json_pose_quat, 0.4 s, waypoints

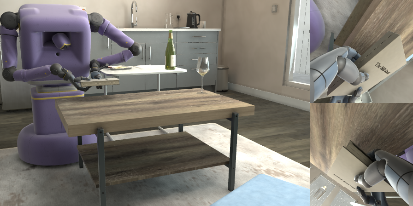R 416 151 575, 16 98 8, 7 7 -100, 22, tips 17 24 105, 26 61 106, 7 61 106. L 375 223 571, 98 -17 6, -7 -1 100, 22, tips 17 -21 105, 26 -58 107, 7 -58 107. Camera 2320 -198 874, -90 37 -22, 38 93 0
{"right": {"position": [0.416, 0.151, 0.575], "rotation": [0.731, -0.677, 0.035, -0.080], "gripper": 0.022, "thumb": [0.017, 0.024, 0.105], "index": [0.026, 0.061, 0.106], "middle": [0.007, 0.061, 0.106]}, "left": {"position": [0.375, 0.223, 0.571], "rotation": [0.553, 0.530, 0.434, 0.474], "gripper": 0.022, "thumb": [0.017, -0.021, 0.105], "index": [0.026, -0.058, 0.107], "middle": [0.007, -0.058, 0.107]}}

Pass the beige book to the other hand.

{"right": {"position": [0.416, 0.152, 0.576], "rotation": [0.730, -0.677, 0.035, -0.079], "gripper": 0.023, "thumb": [0.017, 0.021, 0.105], "index": [0.026, 0.063, 0.106], "middle": [0.007, 0.063, 0.106]}, "left": {"position": [0.375, 0.223, 0.572], "rotation": [0.554, 0.529, 0.434, 0.474], "gripper": 0.007, "thumb": [0.021, -0.055, 0.091], "index": [0.026, -0.034, 0.095], "middle": [0.007, -0.044, 0.101]}}
